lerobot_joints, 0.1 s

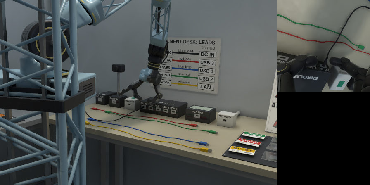R joints 48 51 35 102 -22 41 -96, 679 -191 77, 0 23 -97, -1 97 23, 27, tips 0 -27 158, 30 124 157, 0 24 161, -30 124 157. Torso joints 547. Camera -802 -481 419, 96 21 -19, 21 -98 2
{"j1.pos": 48.1, "j2.pos": 51.1, "j3.pos": 35.2, "j4.pos": 102.1, "j5.pos": -22.3, "j6.pos": 40.5, "j7.pos": -95.7, "grip.pos": 18, "thumb_x.pos": 0.0, "thumb_y.pos": -26.8, "thumb_z.pos": 157.6, "index_x.pos": 30.3, "index_y.pos": 124.5, "index_z.pos": 157.2, "middle_x.pos": 0.0, "middle_y.pos": 24.0, "middle_z.pos": 160.5, "ring_x.pos": -30.3, "ring_y.pos": 124.0, "ring_z.pos": 157.4, "t1.pos": 547.1}

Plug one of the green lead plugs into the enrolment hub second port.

{"j1.pos": 49.3, "j2.pos": 51.1, "j3.pos": 36.1, "j4.pos": 102.6, "j5.pos": -27.8, "j6.pos": 42.8, "j7.pos": -105.1, "grip.pos": 18, "thumb_x.pos": 0.0, "thumb_y.pos": -26.7, "thumb_z.pos": 157.6, "index_x.pos": 30.3, "index_y.pos": 124.5, "index_z.pos": 157.1, "middle_x.pos": 0.0, "middle_y.pos": 24.1, "middle_z.pos": 160.4, "ring_x.pos": -30.3, "ring_y.pos": 123.9, "ring_z.pos": 157.3, "t1.pos": 547.2}
